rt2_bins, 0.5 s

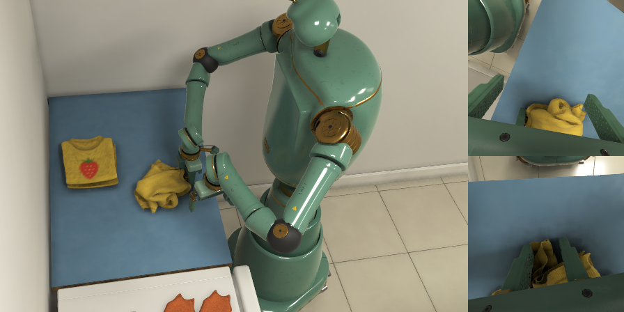R 388 -67 19, 0 0 -100, -18 98 0, 36. L 366 150 151, 5 -16 -99, 96 26 0, 110. Base. Camera 676 1267 1620, -22 -65 -73, -97 21 10

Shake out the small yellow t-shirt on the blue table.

0 129 128 124 128 128 128 171 128 128 128 128 128 128 0 128 128 128
